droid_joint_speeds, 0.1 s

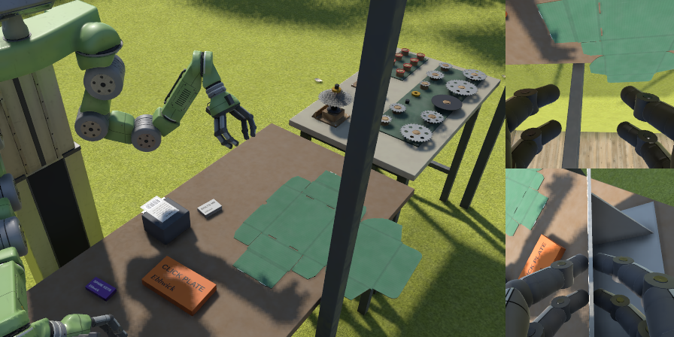R joints 23 31 47 27 97 -137 100, 645 -253 1028, 18 67 -72, 57 -67 -48, 2, tips 18 -8 146, 18 10 147, -18 9 147, -18 -9 147. L joints 48 -23 79 90 99 -151 -55, 448 394 1135, 67 -7 -74, 9 100 -2, 53, tips 18 34 147, 18 -34 146, -18 -34 146, -18 34 146. Torso joints 716. Base. Camera 1249 -521 2002, -49 60 -63, 77 64 1

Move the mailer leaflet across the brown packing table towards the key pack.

[0.00, 0.01, -0.01, 0.00, 0.00, 0.00, 0.00, 0.88, 0.000, -0.054, 0.000, 0.000, 0.064, -0.005, 0.000, 0.064, -0.005, 0.000, -0.053, -0.005, -0.01, 0.00, 0.00, 0.00, 0.00, 0.00, 0.00, 0.58, 0.000, 0.000, 0.000, 0.000, 0.000, 0.000, 0.000, 0.000, 0.000, 0.000, 0.000, 0.000, 0.000, 0.000, 0.000, 0.00]
